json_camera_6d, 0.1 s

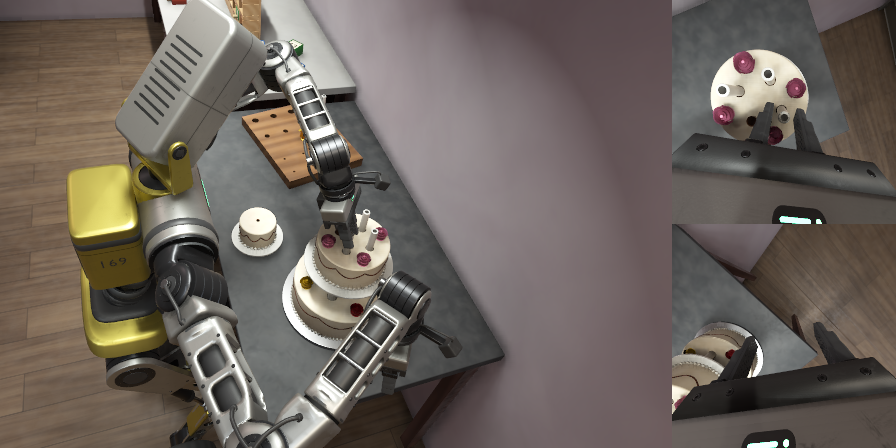R 100 248 867, 0 68 73, -25 71 -66, 80. L 30 25 1015, 20 72 67, -27 70 -66, 29. Base. Camera 1062, 14 -65 -74
{"right": {"position": [0.100, 0.248, 0.867], "rotation": [0.967, 0.187, -0.171, -0.253, 0.707, -0.661], "gripper": 0.080}, "left": {"position": [0.030, 0.025, 1.015], "rotation": [0.942, 0.052, -0.332, -0.272, 0.696, -0.664], "gripper": 0.029}, "base": [0.000, 0.000, 0.000]}

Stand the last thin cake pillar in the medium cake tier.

{"right": {"position": [0.100, 0.248, 0.866], "rotation": [0.967, 0.187, -0.171, -0.253, 0.707, -0.661], "gripper": 0.080}, "left": {"position": [0.034, 0.004, 0.996], "rotation": [0.942, 0.052, -0.332, -0.272, 0.696, -0.664], "gripper": 0.029}, "base": [0.000, 0.000, 0.000]}
